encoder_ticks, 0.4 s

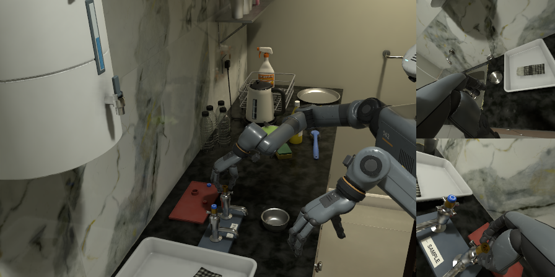R joints 38 63 -39 113 42 -75 59, 622 -252 1009, 0 0 -100, 99 -13 0, 16, tips 15 31 123, 25 64 124, 6 63 124, -14 43 56. L joints 31 75 1 126 71 -96 43, 523 307 1207, 0 0 -100, -100 0 0, 96, tips 17 13 122, 29 -106 123, 6 -107 125, -18 -107 121. Torso joints 689. Base. Camera 890 1052 1895, -14 -88 -46, -98 19 -5
2477,2768,1602,3332,2522,1191,2717,16,15,31,123,25,64,124,6,63,124,-14,43,56,2402,2896,2057,3486,2857,956,2537,96,17,13,122,29,-106,123,6,-107,125,-18,-107,121,689,0,0,2048

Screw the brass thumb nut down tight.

2483,2789,1627,3330,2549,1174,2709,29,16,25,123,26,70,125,6,68,124,-14,41,61,2403,2896,2056,3486,2857,956,2538,96,17,13,122,29,-106,123,6,-107,125,-18,-107,121,689,0,0,2048
